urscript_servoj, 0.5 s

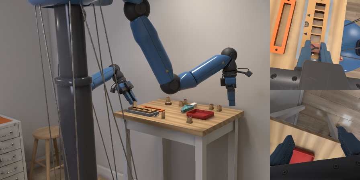R joints 32 18 99 2 -112 -150, 479 -456 116, 9 -3 -100, -87 -49 -7, 94. L joints 4 -13 117 37 -100 -88, 367 104 63, 7 -59 -80, -100 0 -8, 20. Torso joints 698. Base. Camera -938 -1135 475, 72 67 -19, 68 -74 -4
servoj([0.5547, 0.3077, 1.7313, 0.0275, -1.9461, -2.6251]) # right
rq_move(0) # right
servoj([0.0738, -0.2247, 2.0436, 0.6494, -1.7459, -1.5329]) # left
rq_move(201) # left
set_torso([0.698])
set_base([0.000, 0.000, 0.0000])

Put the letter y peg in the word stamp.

servoj([0.0538, -0.2285, 2.0441, 0.6201, -1.7339, -1.5181]) # left
rq_move(255) # left
set_base([0.000, 0.000, -0.0001])
